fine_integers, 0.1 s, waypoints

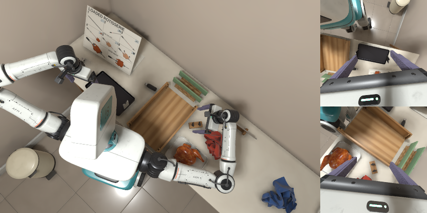R 375 -388 197, 3 37 -93, 99 9 7, 128. L 293 230 355, 0 0 -100, 0 100 0, 128. Base. Camera -5 -193 1286, 33 3 -94, 34 -94 9
37520,-38813,19727,-19230,-21380,-4435,12800,29288,22995,35482,-1,31404,-2,12800,0,0,0

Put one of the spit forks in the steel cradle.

40462,-38524,19000,-22425,-17145,-3611,12800,29352,22971,35487,-2,31415,-1,12800,-4,1,1
